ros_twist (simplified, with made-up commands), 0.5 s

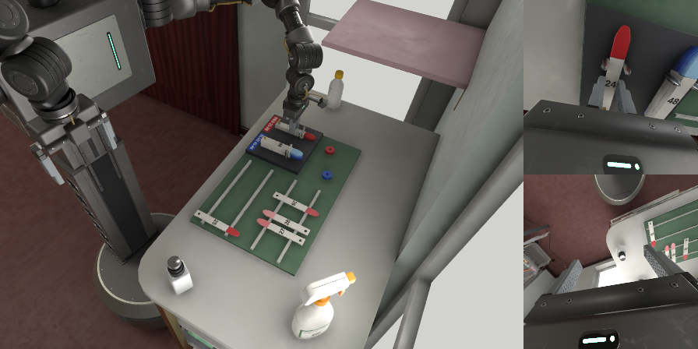R 340 -160 405, 0 0 -100, 0 100 0, 110. L 406 508 51, 0 0 -100, 17 -99 0, 20. Base. Camera 908 -328 952, -39 51 -77, 78 63 2

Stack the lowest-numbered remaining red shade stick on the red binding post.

right_twist: {linear: {x: 0.000, y: 0.000, z: 0.000}, angular: {x: 0.00, y: 0.00, z: 0.00}}
right_gripper: {position: 0.110}
left_twist: {linear: {x: 0.000, y: 0.001, z: -0.001}, angular: {x: 0.00, y: 0.00, z: 0.00}}
left_gripper: {position: 0.035}
cmd_vel: {linear: {x: 0.000, y: 0.000}, angular: {z: 0.000}}
